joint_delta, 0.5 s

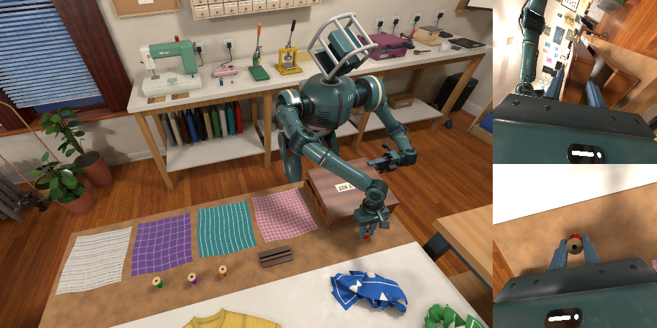R joints 99 12 -117 57 -77 66 43, 633 -106 32, 21 0 -98, 0 -100 0, 27. L joints 14 40 -25 114 123 -56 -151, 375 55 99, 0 -100 -1, -18 1 -98, 40. Torso joints 242. Base. Camera 977 -615 864, -71 13 -69, 24 97 -6

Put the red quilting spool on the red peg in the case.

R553543496537526526479495 L501500500501500501501499 B500500500
